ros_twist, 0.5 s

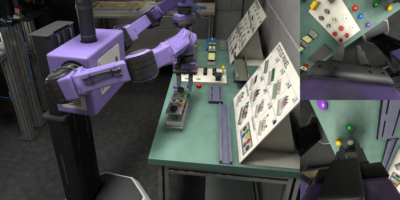R 411 117 66, 0 0 -100, 99 13 0, 36. L 358 339 203, 0 0 -100, -65 -76 0, 36. Camera 662 -1039 672, -29 82 -49, 95 31 -4

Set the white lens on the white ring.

right_twist: {linear: {x: 0.001, y: -0.001, z: -0.009}, angular: {x: 0.00, y: 0.00, z: 0.00}}
right_gripper: {position: 0.036}
left_twist: {linear: {x: 0.000, y: 0.000, z: 0.000}, angular: {x: 0.00, y: 0.00, z: 0.00}}
left_gripper: {position: 0.036}
